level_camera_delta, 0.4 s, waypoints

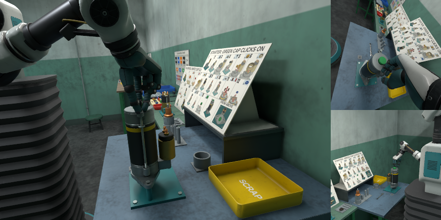R -68 109 462, 2 100 -3, 33 2 94, 8, tips 13 35 124, 25 60 126, 6 56 125, -11 43 56, -22 42 51. Base. Camera 361, -2 25 97, 100 7 0

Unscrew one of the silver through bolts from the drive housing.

R498499502503580497509t502497500i498503499m500507500r501497508l501498507 B500500500
